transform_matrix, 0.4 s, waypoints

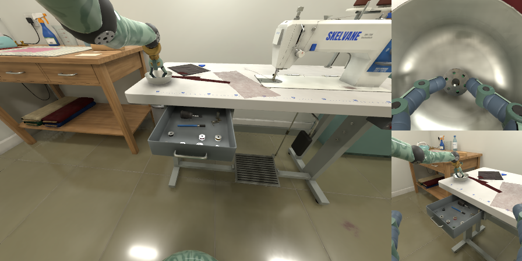R 367 -94 356, -7 99 -7, 100 8 4, 83, tips 0 -50 96, 0 49 97. L 335 644 126, 21 35 -91, 86 -52 0, 15, tips 0 12 96, 0 -13 96. Camera 89 68 308, 48 61 -62, 78 -62 0
right matrix: -0.042 0.996 -0.074 0.367 0.068 0.077 0.995 -0.094 0.997 0.036 -0.071 0.356; gripper: 0.083; thumb: 0.000 -0.050 0.096; index: 0.000 0.049 0.097
left matrix: 0.471 0.856 0.211 0.335 0.781 -0.516 0.352 0.644 0.410 -0.001 -0.912 0.126; gripper: 0.015; thumb: 0.000 0.012 0.096; index: 0.000 -0.013 0.096

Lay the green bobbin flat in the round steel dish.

right matrix: -0.043 0.996 -0.074 0.367 0.067 0.077 0.995 -0.094 0.997 0.038 -0.070 0.356
left matrix: 0.472 0.856 0.213 0.335 0.780 -0.518 0.353 0.644 0.412 -0.001 -0.911 0.126; gripper: 0.016; thumb: 0.000 0.015 0.096; index: 0.000 -0.015 0.096
